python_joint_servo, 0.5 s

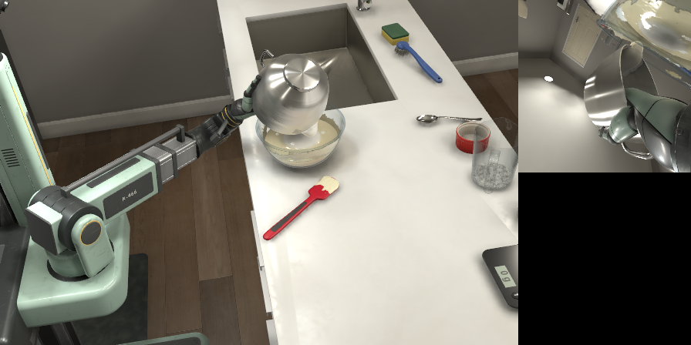R joints -44 82 45 65 -139 -72 -56, 553 304 255, 18 -9 98, 97 -16 -19, 1, tips 15 43 123, 20 58 125, 4 60 124, -12 59 119. Torso joints 543. Camera 452 -1147 1150, 4 77 -64, 99 -12 -9
arm.servo_j([-0.775, 1.427, 0.045, 0.065, -2.425, -1.265, -0.985])
arm.gripper.move(0.001)
arm.move_thumb(0.015, 0.043, 0.123)
arm.move_index(0.020, 0.058, 0.125)
arm.move_middle(0.004, 0.060, 0.124)
arm.move_ring(-0.012, 0.059, 0.119)
torso.move(0.543)

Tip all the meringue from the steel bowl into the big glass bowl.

arm.servo_j([-0.771, 1.427, 0.046, 0.066, -2.442, -1.272, -0.975])
arm.gripper.move(0.000)
arm.move_thumb(0.015, 0.071, 0.108)
arm.move_index(0.020, 0.040, 0.117)
arm.move_middle(0.005, 0.053, 0.122)
arm.move_ring(-0.013, 0.057, 0.118)
